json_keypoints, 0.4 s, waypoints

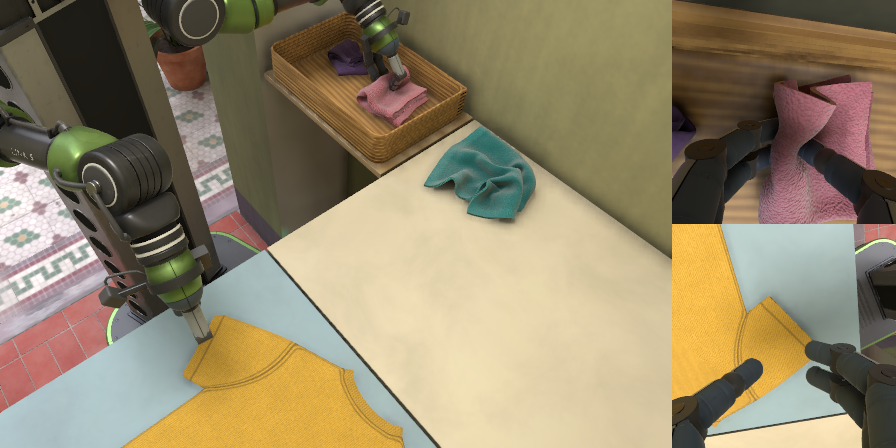R 331 -229 113, 0 0 -100, -90 43 0, 33, tips 0 -26 145, 12 25 147, -12 25 147. L 256 446 33, 18 12 -98, 93 -33 14, 9, tips 0 17 143, 12 -8 147, -12 -9 146. Base. Camera 683 -412 776, -33 51 -79, 84 54 0
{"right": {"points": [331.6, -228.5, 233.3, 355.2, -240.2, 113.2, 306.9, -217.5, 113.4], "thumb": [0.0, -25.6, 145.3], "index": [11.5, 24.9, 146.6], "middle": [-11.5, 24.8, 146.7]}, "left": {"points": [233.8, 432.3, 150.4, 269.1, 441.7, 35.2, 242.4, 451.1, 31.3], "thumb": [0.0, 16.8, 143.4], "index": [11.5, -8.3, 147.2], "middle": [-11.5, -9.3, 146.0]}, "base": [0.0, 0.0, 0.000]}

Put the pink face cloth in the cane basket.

{"right": {"points": [331.8, -228.2, 233.3, 355.4, -240.0, 113.2, 307.0, -217.2, 113.4], "thumb": [0.0, -25.6, 145.9], "index": [11.5, 24.6, 146.2], "middle": [-11.5, 24.4, 146.6]}, "left": {"points": [231.8, 436.1, 145.6, 266.1, 451.2, 31.1, 247.5, 457.9, 28.2], "thumb": [0.0, 7.9, 141.0], "index": [11.5, 2.9, 142.7], "middle": [-11.5, -1.6, 142.9]}, "base": [0.0, -0.2, 0.000]}
